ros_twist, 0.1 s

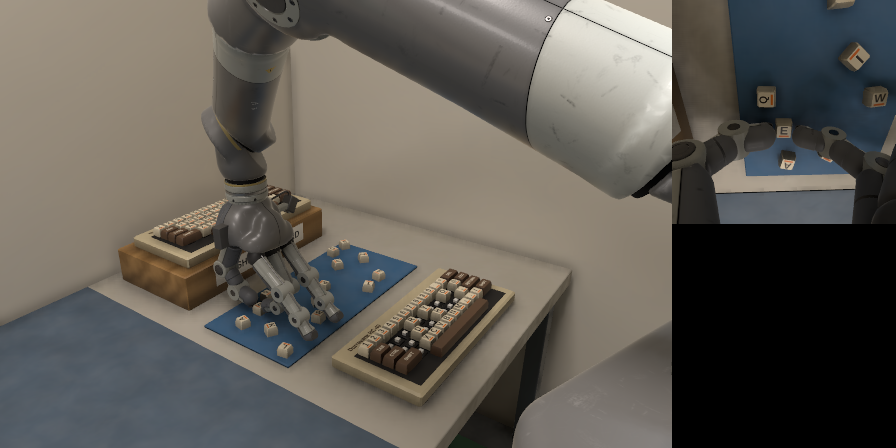R 687 70 16, -6 -2 -100, -95 -31 6, 15, tips 0 -20 158, 30 122 159, 0 18 160, -30 124 157. Camera -16 405 497, 76 -51 -41, -56 -83 0

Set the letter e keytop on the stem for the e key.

twist: {linear: {x: 0.000, y: 0.000, z: 0.000}, angular: {x: 0.00, y: 0.00, z: 0.00}}
gripper: {position: 0.013}
thumb: {thumb_x: 0.000, thumb_y: 0.021, thumb_z: -0.002}
index: {index_x: 0.000, index_y: 0.000, index_z: 0.000}
middle: {middle_x: 0.000, middle_y: -0.021, middle_z: 0.000}
ring: {ring_x: 0.000, ring_y: 0.000, ring_z: 0.000}
